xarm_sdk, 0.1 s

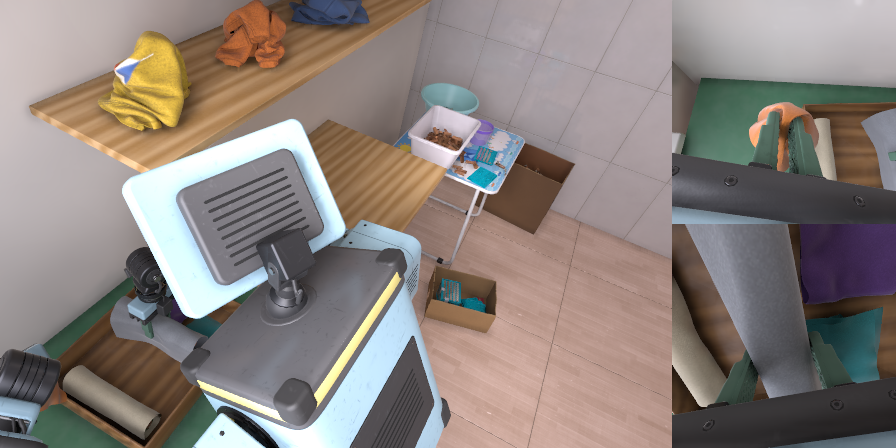R 496 3 114, -1 8 -100, 8 -99 -8, 50. L 491 314 357, 71 0 -70, -12 -98 -13, 11. Base. Camera -135 389 1149, 31 -65 -69, -85 -51 10
right.set_servo_cartesian([495.9, 3.5, 114.1, -175.6, 0.2, 4.5])
right.set_gripper_position(386)
left.set_servo_cartesian([490.9, 314.4, 356.9, -169.4, -44.6, -14.5])
left.set_gripper_position(87)
base.move(0.0, 0.0, 0.0)

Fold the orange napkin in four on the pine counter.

right.set_servo_cartesian([494.7, 11.8, 106.5, -175.6, 0.2, 4.5])
right.set_gripper_position(341)
left.set_servo_cartesian([490.8, 314.6, 356.9, -169.4, -44.6, -14.5])
left.set_gripper_position(48)
base.move(-0.2, -0.2, 0.0)
